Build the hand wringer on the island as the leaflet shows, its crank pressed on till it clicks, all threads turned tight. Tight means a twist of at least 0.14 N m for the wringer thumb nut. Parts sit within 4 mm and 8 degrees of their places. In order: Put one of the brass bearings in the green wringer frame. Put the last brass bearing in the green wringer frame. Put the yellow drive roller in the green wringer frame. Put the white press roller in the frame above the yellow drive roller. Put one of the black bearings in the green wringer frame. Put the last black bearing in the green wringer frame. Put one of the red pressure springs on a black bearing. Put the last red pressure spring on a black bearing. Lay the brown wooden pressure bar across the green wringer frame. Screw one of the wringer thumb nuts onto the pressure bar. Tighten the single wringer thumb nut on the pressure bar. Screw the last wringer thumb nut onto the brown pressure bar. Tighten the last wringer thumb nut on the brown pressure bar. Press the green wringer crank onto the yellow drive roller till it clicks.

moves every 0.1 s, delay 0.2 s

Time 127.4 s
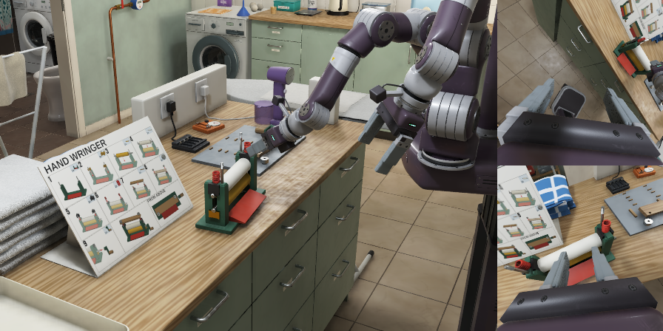C524 R506660644437561548563505577047e582572636 L565620538458589516482474595094e619530577

R528509561498516499500
R529509561498516499503
R529509560499517499500
R528510560499517498503
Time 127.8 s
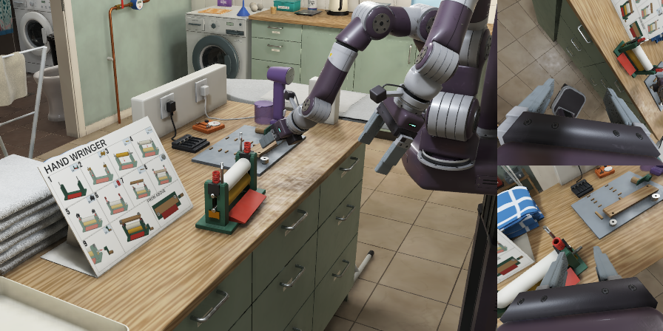C524 R518664670451564558580507560053e582569647 L565620538458589516482474595094e619530577

R528509560498517498500
R528509559498516499503
R529509559499516499500
R529509558499516499503
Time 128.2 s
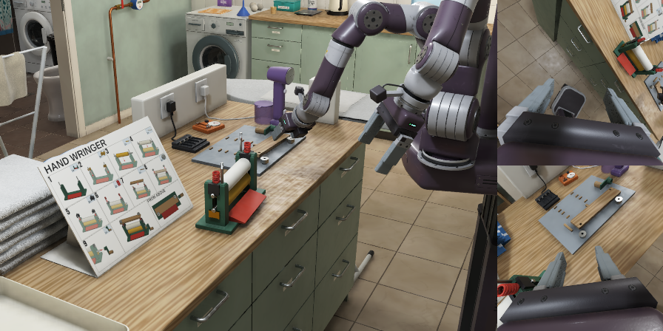C524 R529668695467567566592506539059e582569659 L565620538458589516482474595094e619530577

R528509558498516499500
R528509557498517499500
R529509557498517499500
R529509557499516499505
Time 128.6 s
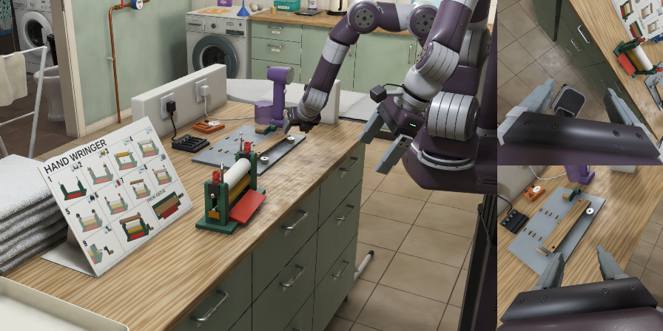C524 R541672720484570570598506517062e581571673 L565620538457589516482474595094e619530577

R528509557499516499500
R528509557498516499503
R528508557498516499500
R529508556499516499503
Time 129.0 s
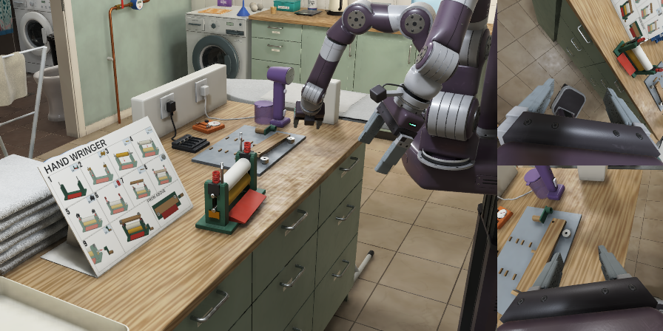C524 R553677745502572569600505493070e582574688 L565620538457589516482474595094e619530577

R528508556499516499500
R528508555499516499500
R526508551499514499500
R523507545499513499503
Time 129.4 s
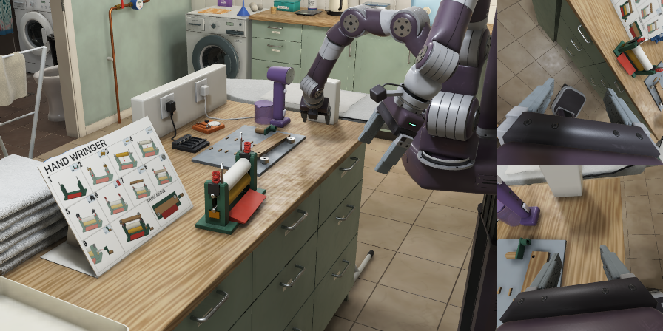C524 R564681769519574565595503470073e584580705 L565620538457589516482474595094e619530577

R517504533499509499500
R511502520500506500500
R506500509
hold
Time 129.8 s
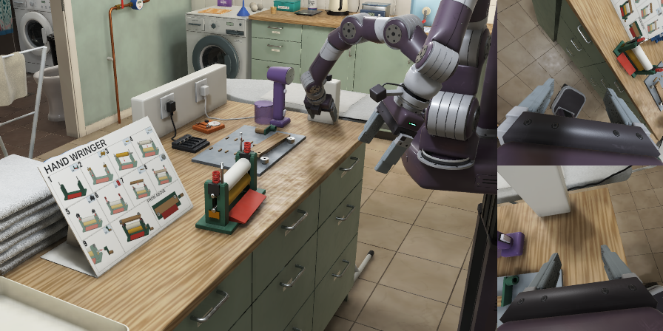C524 R573684786530575559589500455076e586588718 L565620538457589516482475595094e619530577

R501498500
hold
hold
hold
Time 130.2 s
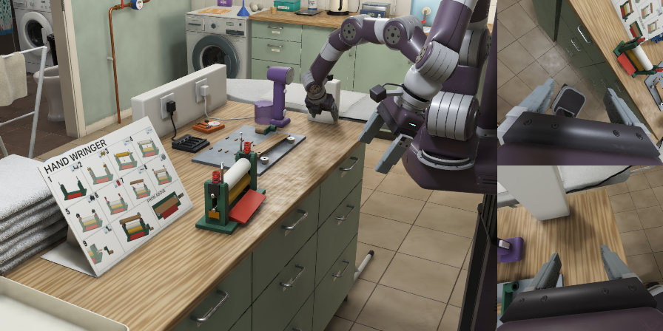C524 R574684788531575559588501453076e587590719 L565620538458589516482475595094e619530577

R500499498 L501500499
L501500498
R500499498
hold
hold
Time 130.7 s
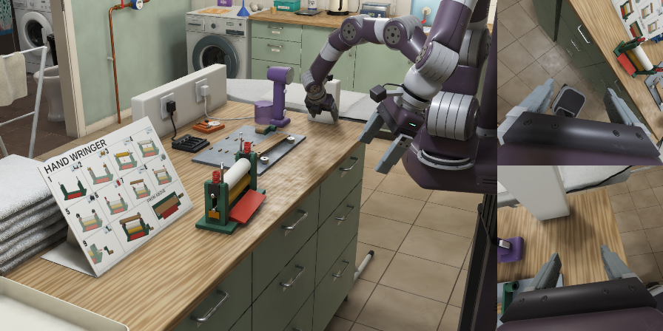C524 R573684787531575559588501453076e587590719 L565620538458589516482475595094e619530577

hold
B502502500
B510507500
B520515500
B530523500
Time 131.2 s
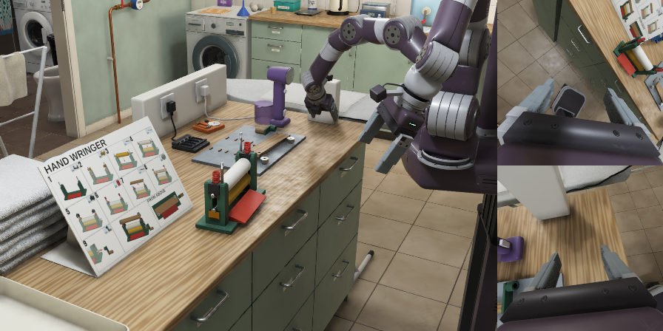C524 R573684787530575559588501453076e587590719 L564620538457589516482475595094e619530577

B538530500
B544534500
B549537500
B550538500
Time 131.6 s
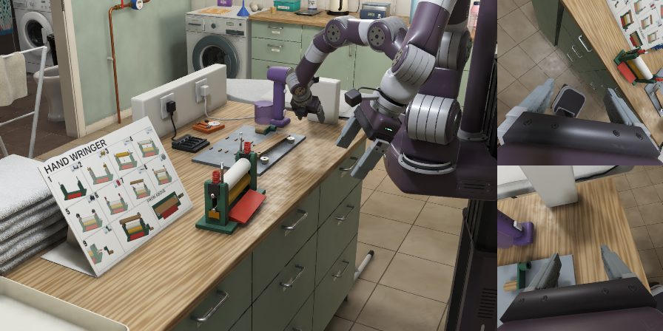C524 R557684779530575559588501453076e573589712 L548620529457589516482475595094e605530569

B549538500
B545535500
B539530500
B531524500
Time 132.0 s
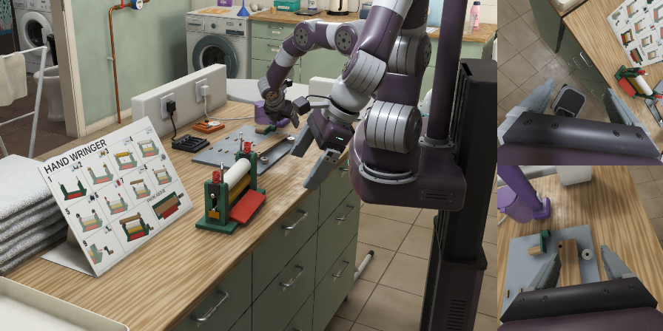C524 R533684767531575559588501453076e549590700 L524620518458589516482475595094e582530558

B522517500
R504500502 B511509500
hold
hold
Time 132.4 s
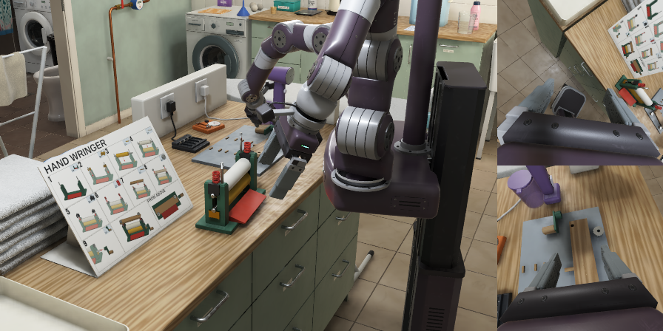C524 R518684760531575559588501453076e534589692 L510621510458589516482474595094e566530551

hold
hold
hold
hold
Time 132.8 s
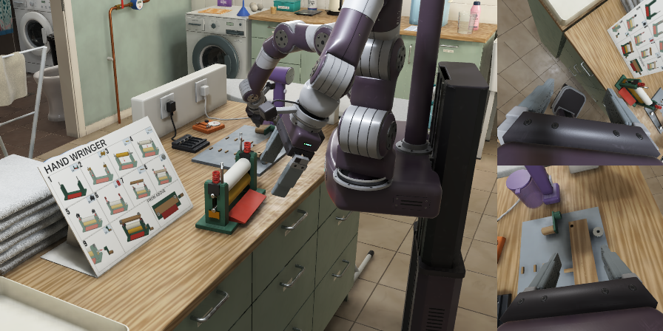C524 R520684761530575559588501453076e533590692 L511620511457589516482475595094e565530550

hold
hold
hold
hold
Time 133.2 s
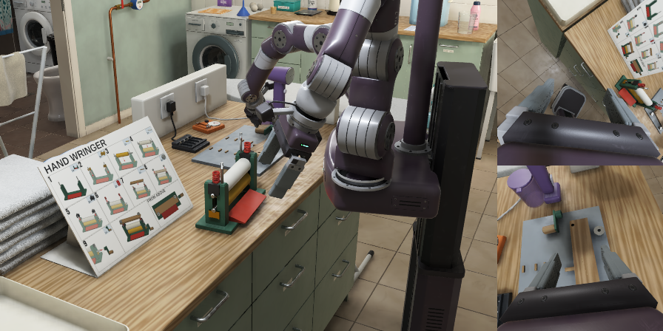C524 R519684760531575559588501453076e533590692 L510620511458589516482475595094e565530550

hold
hold
hold
R501503500
R502507501
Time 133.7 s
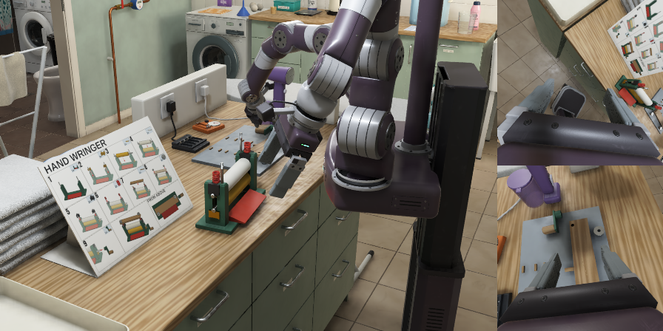C524 R519684760531575559588501453076e533590692 L510620511458589516482475595094e565530550

R503515501
R503521501
R502525500
R501524500
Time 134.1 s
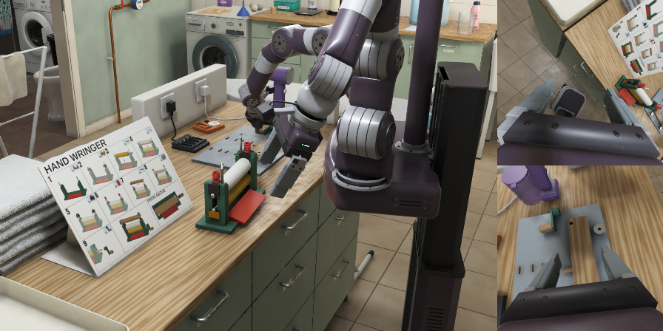C524 R520689761531575559588501453076e532593693 L510620511458589516482475595094e565530550

R501518499501500500500
R501512499
R501505499
hold
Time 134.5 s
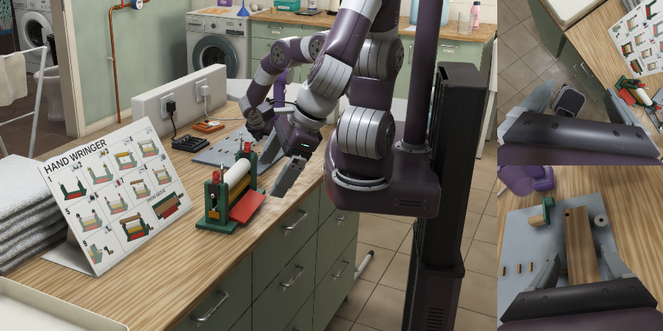C524 R520699761531575559588500453076e531602694 L510620511458589516482475595094e565530550

R501499499
R501499499500500500460
R501499499500500500460
R501499499500500500460
R500499499500500500490
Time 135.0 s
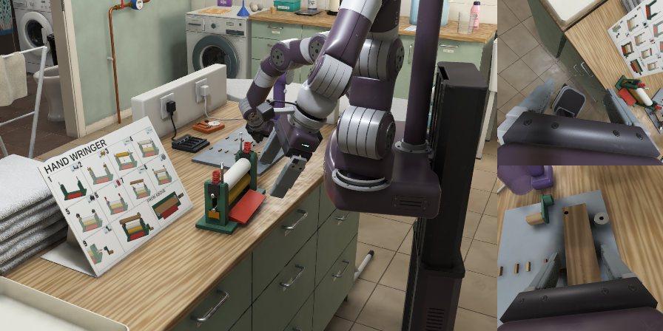C524 R520700761531574559588501453074e531604694 L510620511458589516482475595094e565530550

R501499499500500500490
R501499499500500500490
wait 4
R500494499
R500487499
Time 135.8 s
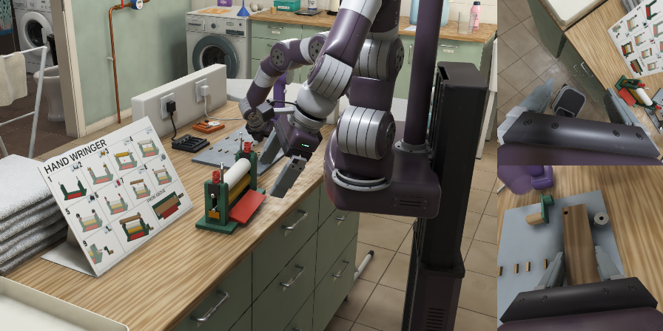C524 R520700761531574559588501453055e531603694 L510620511458589516482475595094e565530550

R500475500
R501466499500499500500
R500464494498496500500
R497466489496492501500
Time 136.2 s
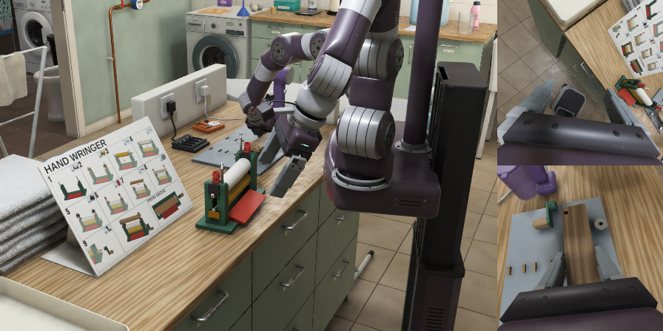C524 R520693761531575559588501453055e532599694 L510620511458589516482475595094e565530550

R493472481494485502500
R490479472491478503500
R489483466489473505500
R488483462488471507500
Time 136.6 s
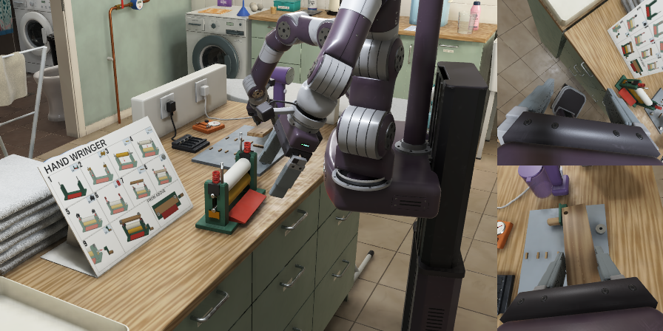C524 R517680755518579559595500470055e535583690 L510620511458589516482475595094e565530550

R487484460488471508500
R487484460489471509500
R487483460491471511500
R487483459491471512500
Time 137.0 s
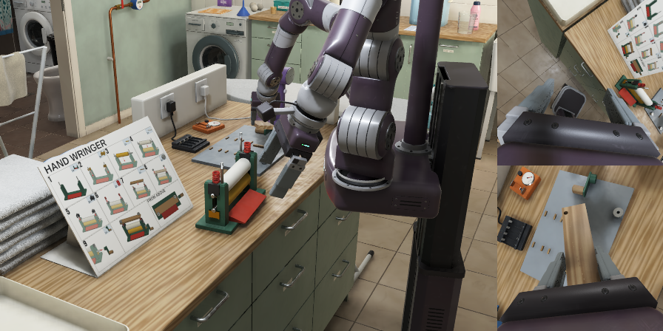C524 R511673739487587547599509511055e544567683 L510620511458589516482475595094e565530550

R487483458492471512500
R488482458494471513500
R488481459496472514500
R487481459497472514500
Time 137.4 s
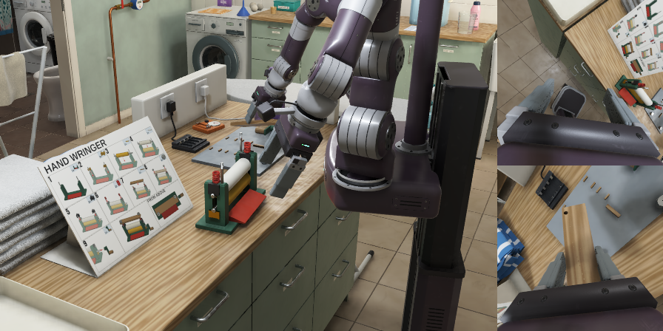C524 R506666722456586525583527549055e554561676 L510620511458589516482475595094e565530550

R488481460498472514500
R489480460499472514500
R489479460501472514500
R490480459502472514500
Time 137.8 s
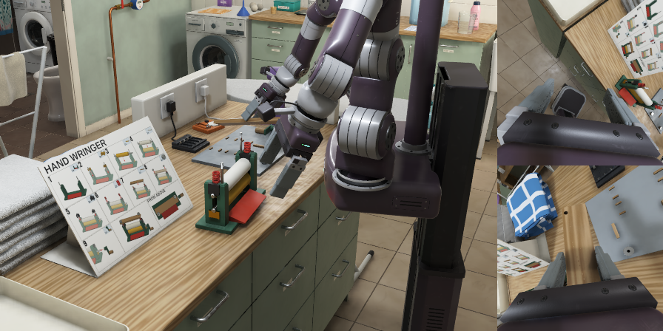C524 R500658705435576500549542576055e561559670 L510620511458589516482475595094e565530550

R491480459504472514500e499499498
R491480460505472514500e496496500 Le499498498
R491482459506472513500
R492486459508471511500
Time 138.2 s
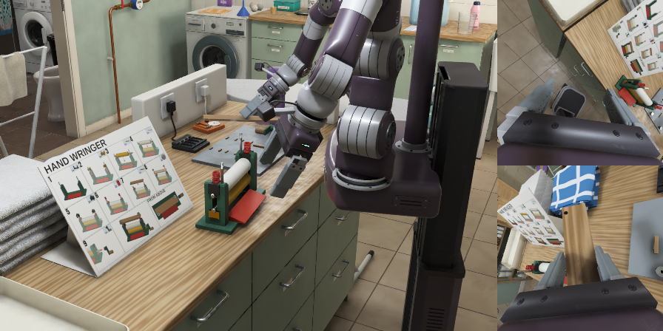C524 R496649688426563475506543590055e562559668 L510620511457589516482475595094e565530550

R493491459509471511500
R494496459509471510500
R495501458510470508500
R495504458512470507500
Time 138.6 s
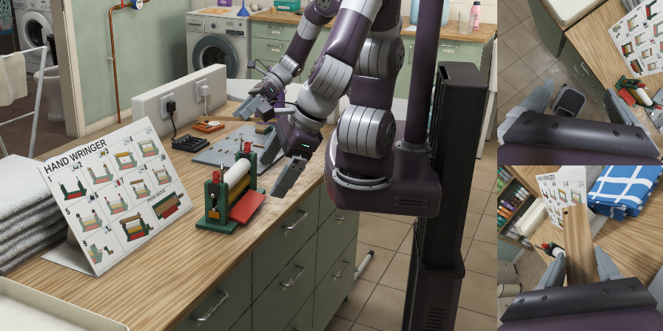C524 R493645670432556452462529588055e560558666 L510620511457589516482475595094e565529549

R495505458512470506500
R496506460512470505500
R497506463512471504500
R497505468511474502500
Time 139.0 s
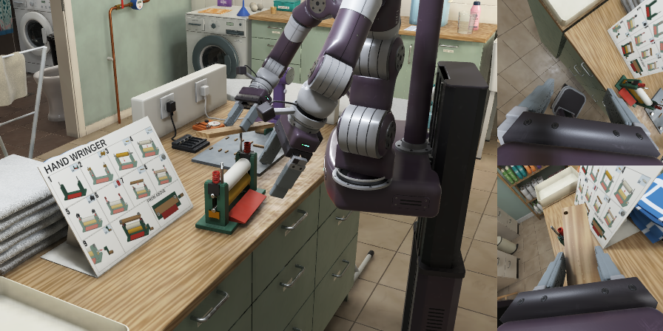C524 R490647652452561437425510566055e554560662 L510620511457589516482475595094e565529550

R498503477508482501500
R499502486505489501500
R501500493
R501499498500498500500
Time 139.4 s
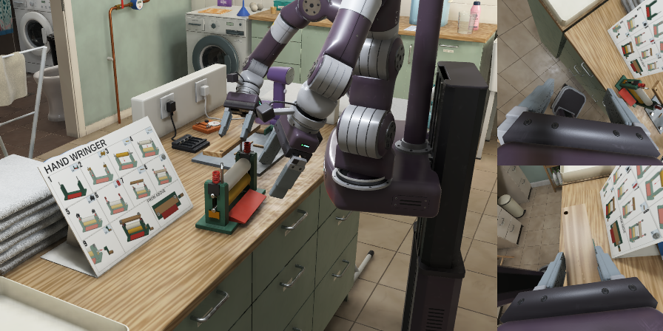C524 R489649640472569434408500539055e548560657 L510620511458589516482475595094e565529550

R501499500
hold
hold
hold
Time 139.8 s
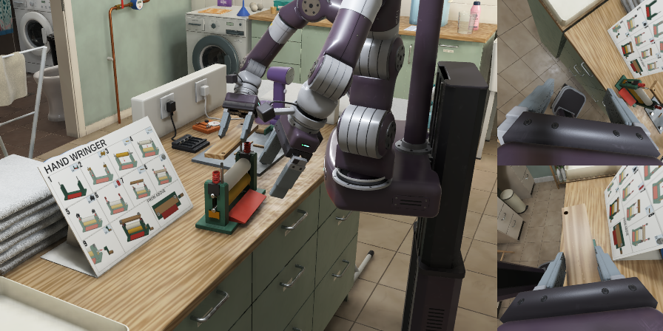C524 R489650639474570433407499536055e547560657 L510620511458589516482475595094e565529549

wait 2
R500500500
R500501500
R500503500
R499504501
R499504501501501500500
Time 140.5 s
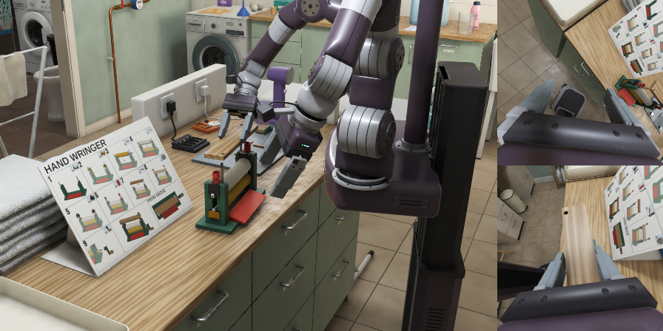C524 R488650639474570433407500536055e546560657 L510620511458589516482475595094e565529549

R500504500
R500505500
R500505500500500501500
R501505500
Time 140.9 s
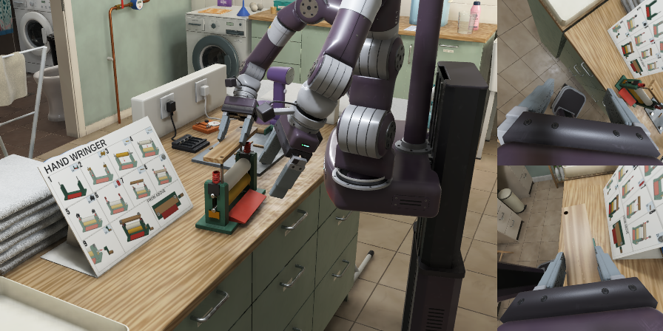C524 R488653639474570434407499537055e545561657 L510620511458589516482475595094e565529549

R501504500
R500505500
R500505500
R501505500
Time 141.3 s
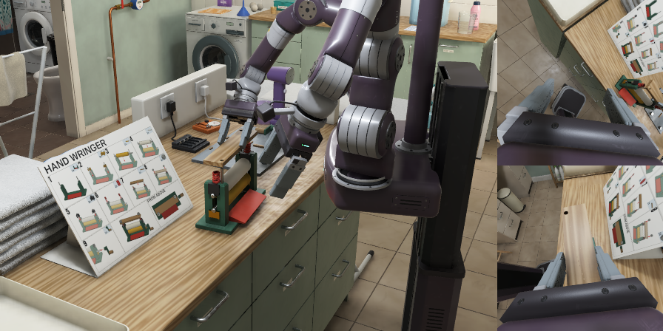C524 R488655639473570434407499537055e544563658 L510620511458589516482475595094e565529549

R501504500
R501504500
R501505500
R500505500
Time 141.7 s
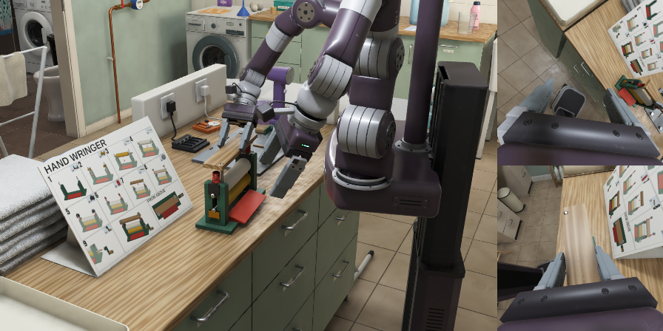C524 R488657639473570434407499537055e543564658 L510620511458589516482475595094e565529549

R500504500
R501504499
R501504499
hold
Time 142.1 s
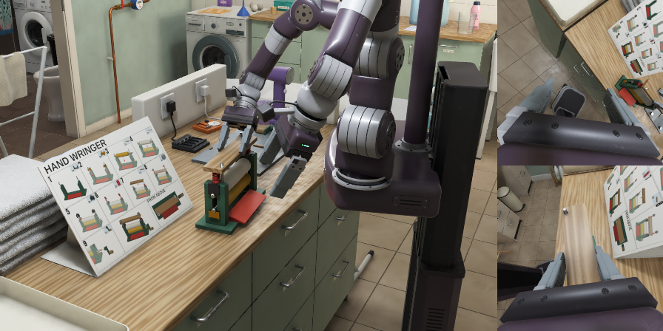C524 R488660639473570434407499537055e542566659 L510620511458589516482475595094e565529549

hold
R500500500
hold
hold
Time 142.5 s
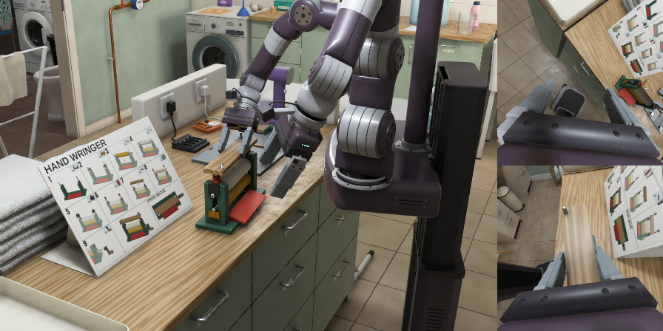C524 R488661639473570434407499537055e542567659 L510620511458589516482475595094e565529549

R501499499500500500515
hold
hold
hold
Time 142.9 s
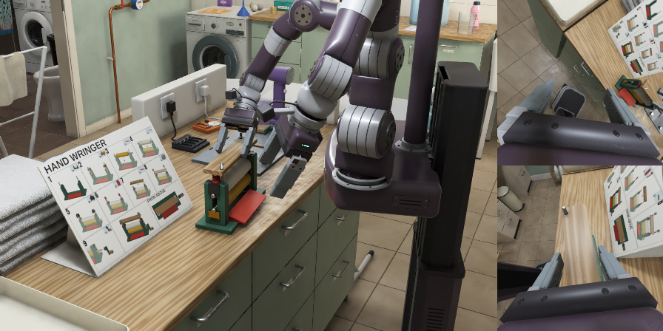C524 R488661639473570434407499537070e542567659 L510620511458589516482475595094e565529549

hold
hold
hold
hold
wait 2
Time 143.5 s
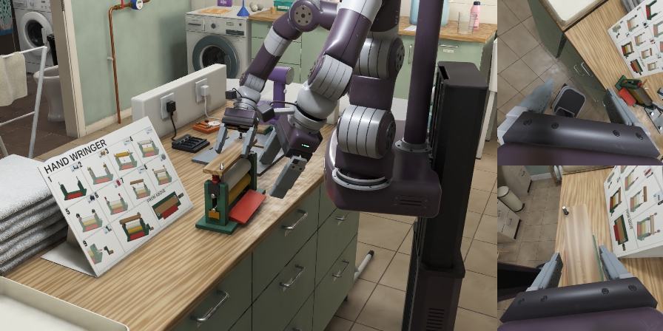C524 R488661639473570434407499537070e542567659 L510620511458589516482475595094e565529549

hold
hold
hold
hold
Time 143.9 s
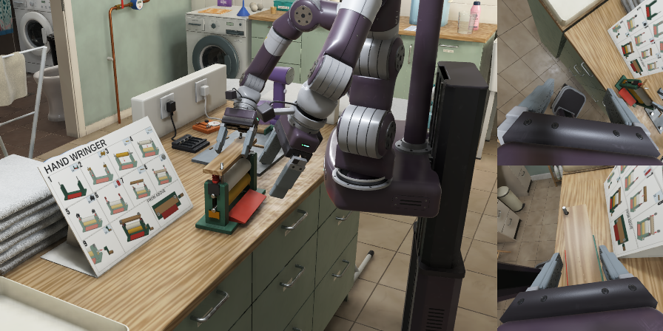C524 R488661639473570434407499537070e542567659 L510620511458589516482475595094e565529549

hold
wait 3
R501494500
R501487501
R501479504500503499500
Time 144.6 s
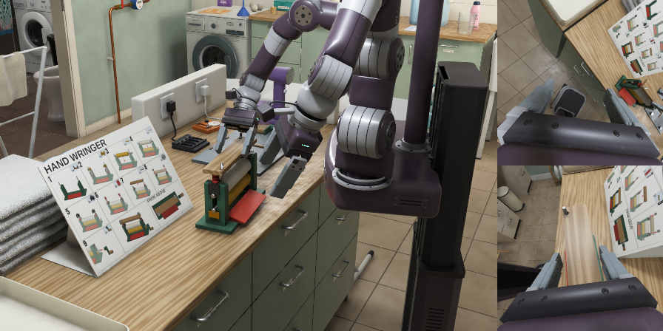C524 R488661639473570434407499537070e542567659 L510620511458589516482475595094e565529549

R501475507500506498500
R503479514501512496500
R505485521501519494497
R506493527501525492500
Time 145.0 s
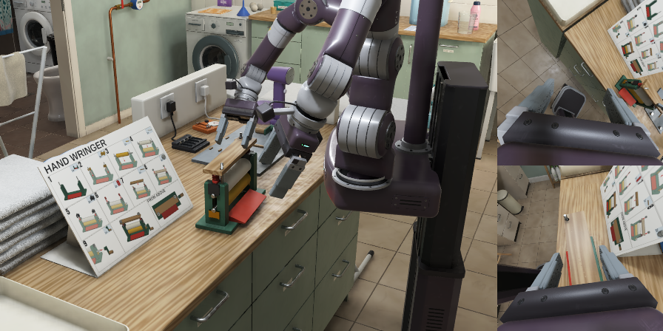C524 R488653641471571436409500541070e546561657 L510620511458589516482475595094e565529549

R506499530502529491497e513484500 Le500501500
R506501532502530491500e509481501 Le500502500
R507501533502531491500e509483501 Le500502501
R508501533502531491500e508485499 Le500502501
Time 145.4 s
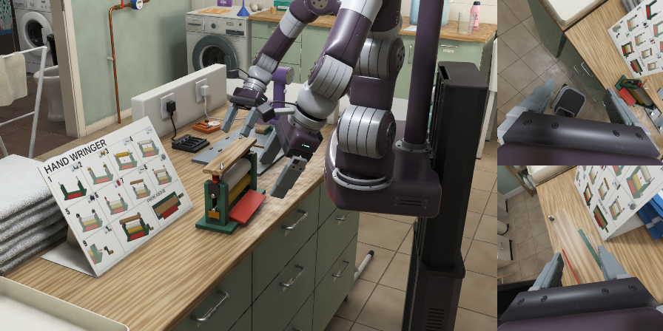C524 R490649652458575449429508570066e553555657 L510620511458589516482474595094e565529549

R508501532502531492497e507487499
R508501533502532492500
R509502533502532492500
R510503533502532493500
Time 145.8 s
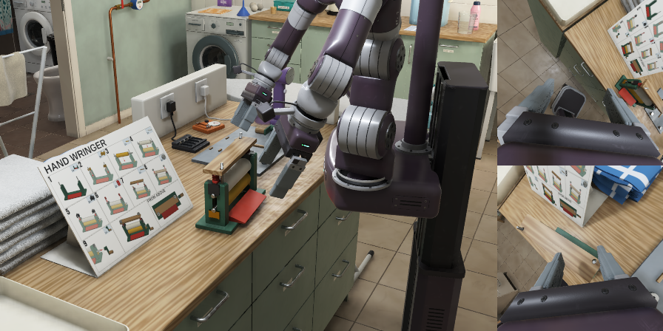C524 R493650666450582472470513594063e557548657 L510620511458589516482474595094e565530550

R510504534502533494496
R510509534502536494500
R511515533501537494500
R511518530501535494500
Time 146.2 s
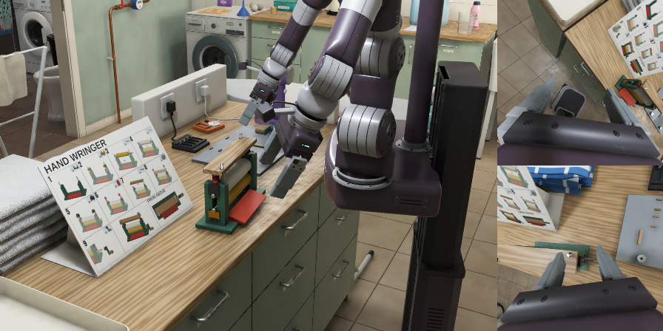C524 R497651680451587498518513597059e558545657 L510620511458589516482474595094e565529549

R510520527501533495497
R509520525500530496500
R510520524499528496500
R510520523498527497500
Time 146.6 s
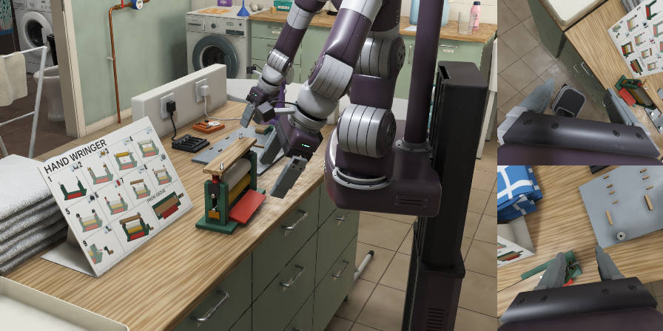C524 R502658693463591521565510575056e553548660 L510620511457589516482475595094e565529549

R509520522498526497497
R509519522497523497500
R509520521496521497500
R509520521494518497500
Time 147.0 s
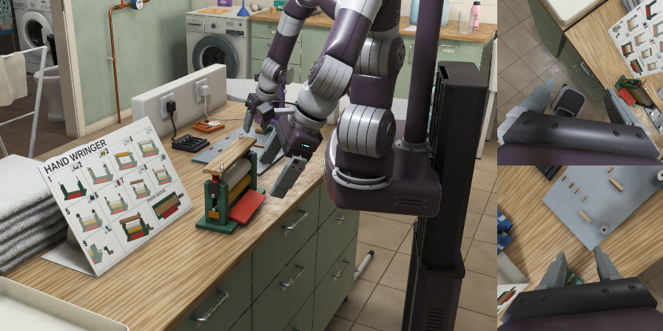C524 R506667703477593529590509543053e545553666 L510620511457589516482474595094e565529549

R508519520493514497497
R508518518492510497500
R507517516491507497500
R507516515490504496500
